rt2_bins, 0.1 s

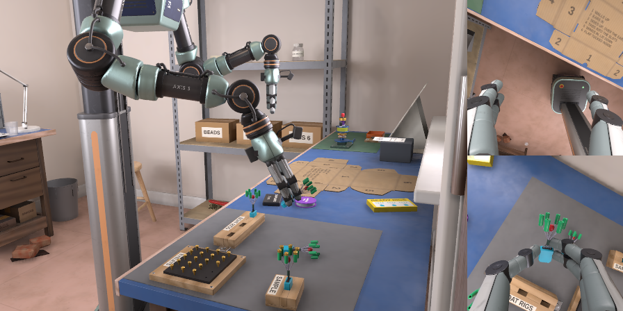R 441 -431 102, 42 -5 -91, 14 -98 11, 14, tips 0 -15 145, 12 14 145, -12 17 146. L 420 313 209, 0 0 -100, 0 -100 0, 126, tips 0 75 145, 12 -74 147, -12 -74 147. Base. Camera 383 -1301 389, -7 97 -22, 100 6 -3

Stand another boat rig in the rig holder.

0 122 130 128 126 118 138 255 128 128 128 128 128 128 128 128 128 128 128 128 128 128 128 0 128 128 128 128 128 128 128 128 128 128 128 128
